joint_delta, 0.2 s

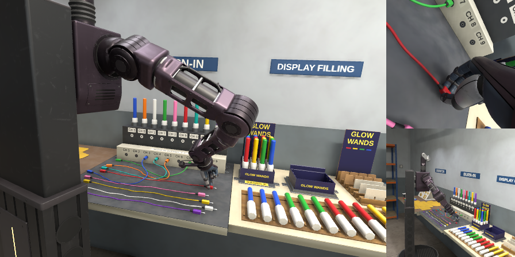R joints 29 65 -80 109 -1 -47 67, 387 -280 14, 5 -24 -97, 97 24 -1, 7, tips 13 30 104, 20 50 105, 6 49 105, -8 34 52, -17 33 47. Torso joints 730. Base. Camera -379 -569 421, 88 43 -20, 45 -89 5

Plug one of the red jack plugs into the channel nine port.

R501502499501501503498493t501516494i499491497m499491496r500500499l501500499 B500500500
